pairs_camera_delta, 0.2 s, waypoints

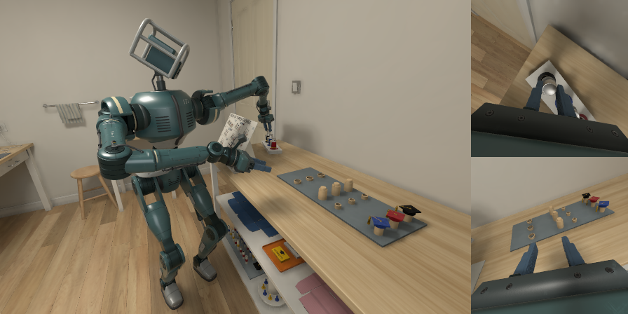R 114 35 812, 92 25 31, 22 35 -91, 49. L 244 -203 1570, 28 80 53, 68 22 -69, 26. Base. Camera 484, -5 -94 -34

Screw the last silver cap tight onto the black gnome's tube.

R: position x=+0 y=+0 z=+0 | L: position x=+2 y=+0 z=+2 rotation rx=-4.6 ry=-1.6 rz=+4.9 grip=-10
